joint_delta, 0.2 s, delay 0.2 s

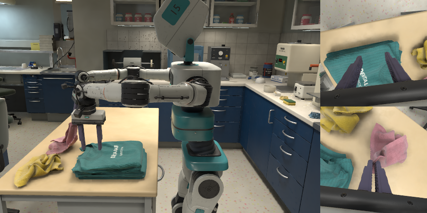R joints 89 16 -88 49 -94 78 7, 668 -142 968, 20 9 -98, 43 -90 0, 8. L joints 101 43 -105 94 103 -77 135, 493 190 972, -1 -14 -99, 100 -5 0, 60. Torso joints 399. Base. Camera 222 1250 1442, -2 -96 -26, -100 2 2

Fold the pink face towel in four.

R558517515500525579484499
